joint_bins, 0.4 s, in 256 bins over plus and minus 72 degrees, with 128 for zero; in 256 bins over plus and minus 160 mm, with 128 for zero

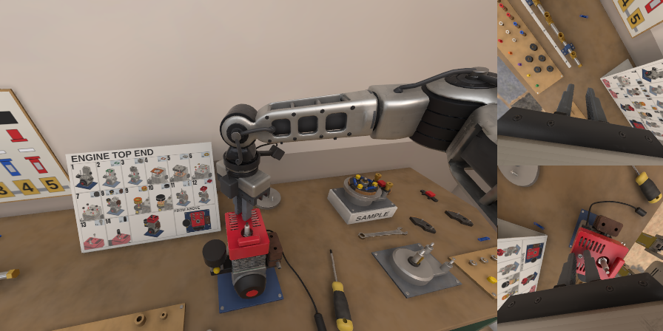R joints 104 22 -103 97 -78 80 128, 430 -48 214, 0 0 -100, -82 -58 0, 15. L joints 97 84 -76 96 -100 99 -126, 415 513 316, 23 18 -96, 70 -72 3, 24. Torso joints 450. Base. Camera 128 -14 543, 82 -13 -55, -16 -99 0

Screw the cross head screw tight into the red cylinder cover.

123 129 134 128 125 132 45 36 128 128 128 128 128 128 128 55 128 128 128 128
